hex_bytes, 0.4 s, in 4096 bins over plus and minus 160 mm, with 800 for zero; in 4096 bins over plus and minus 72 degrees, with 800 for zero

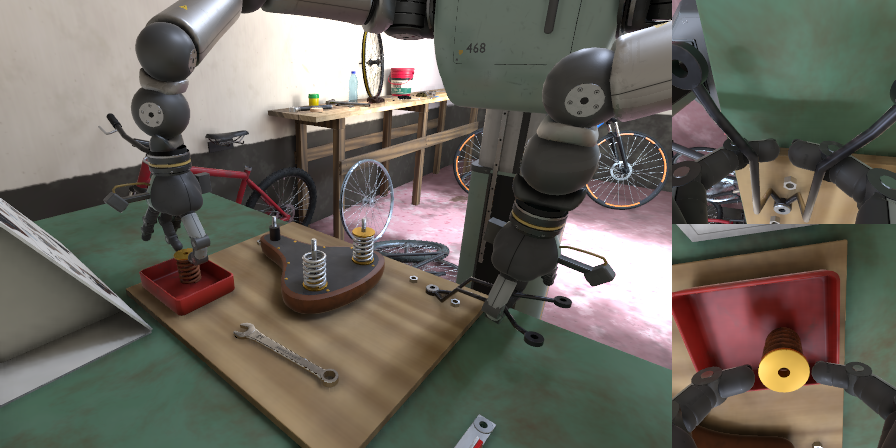R -249 306 571, 0 100 0, -72 0 70, 40, tips 0 -30 129, 23 102 129, 0 28 130, -23 100 131. L 240 336 462, -3 99 17, -71 10 -70, 6, tips 0 12 129, 23 -102 129, 0 -11 131, -23 -102 129. Base. Camera 368, 0 40 92, 100 0 0

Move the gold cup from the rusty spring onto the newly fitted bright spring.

8048068018007FE80DDBE8008247F88008008008007CC801800800800800800800800800800F64800800800800800800800800800800800800800800800
